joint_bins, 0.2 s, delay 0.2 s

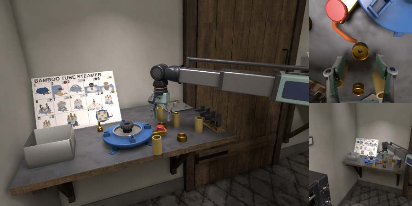R joints 46 94 162 147 0 -94 -91, 586 -550 58, 0 0 -100, 71 -70 0, 66. Torso joints 537. Base. Camera 891 293 430, -29 -90 -31, -95 32 -5

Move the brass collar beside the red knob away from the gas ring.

128 125 128 128 128 131 128 175 128 128 128 128
